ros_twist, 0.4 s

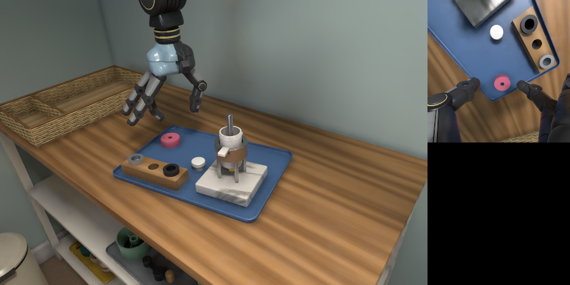R 892 -132 136, 0 1 -100, 40 92 1, 70, tips 0 -48 176, 30 123 159, 0 45 178, -30 124 157. Base. Camera 286 356 504, 60 -61 -53, -74 -67 -6

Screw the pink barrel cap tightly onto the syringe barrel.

twist: {linear: {x: 0.121, y: -0.019, z: -0.140}, angular: {x: -0.03, y: 0.01, z: -0.03}}
gripper: {position: 0.071}
thumb: {thumb_x: 0.000, thumb_y: 0.000, thumb_z: 0.000}
index: {index_x: 0.000, index_y: 0.000, index_z: 0.000}
middle: {middle_x: 0.000, middle_y: 0.000, middle_z: 0.000}
ring: {ring_x: 0.000, ring_y: 0.000, ring_z: 0.000}
cmd_vel: {linear: {x: 0.000, y: 0.000}, angular: {z: 0.000}}
